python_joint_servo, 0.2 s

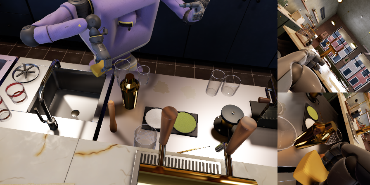R joints 104 75 -76 139 66 -95 49, 431 -339 398, -3 -32 -95, 100 8 -6, 36, tips 16 14 106, 26 65 107, 7 65 107. L joints 58 25 -17 113 79 -52 82, 536 84 596, -15 -98 11, -99 15 1, 83, tips 17 11 104, 26 -92 107, 7 -92 107. Torso joints 258. Camera 1187 -716 1212, -49 40 -77, 60 80 3
right.servo_j([1.807, 1.317, -1.334, 2.425, 1.150, -1.657, 0.848])
right.gripper.move(0.036)
right.move_thumb(0.016, 0.014, 0.106)
right.move_index(0.026, 0.065, 0.107)
right.move_middle(0.007, 0.065, 0.107)
left.servo_j([1.013, 0.434, -0.288, 1.973, 1.374, -0.908, 1.431])
left.gripper.move(0.083)
left.move_thumb(0.017, 0.011, 0.104)
left.move_index(0.026, -0.092, 0.107)
left.move_middle(0.007, -0.092, 0.107)
torso.move(0.258)

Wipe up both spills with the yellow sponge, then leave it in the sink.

right.servo_j([1.693, 1.469, -1.387, 2.465, 1.044, -1.512, 0.804])
right.gripper.move(0.021)
right.move_thumb(0.017, 0.021, 0.106)
right.move_index(0.026, 0.061, 0.106)
right.move_middle(0.007, 0.062, 0.106)
